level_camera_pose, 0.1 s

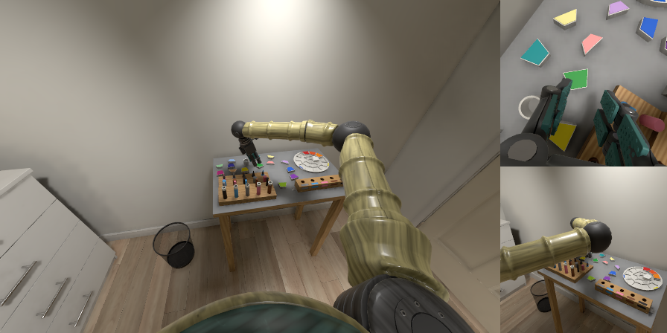R 27 588 801, 34 93 15, 42 -1 -91, 44. Camera 665, 0 62 78, 100 0 0
R507647450534593515542499409044

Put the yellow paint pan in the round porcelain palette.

R496649448536593510530499405044
